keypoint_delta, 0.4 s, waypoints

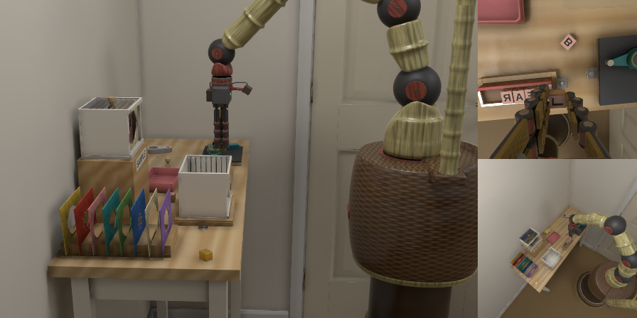R -49 484 1826, 1 100 0, 9 0 100, 23. Camera 594, 0 29 96, 100 -1 0

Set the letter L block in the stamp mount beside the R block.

R500502422513499506488500491
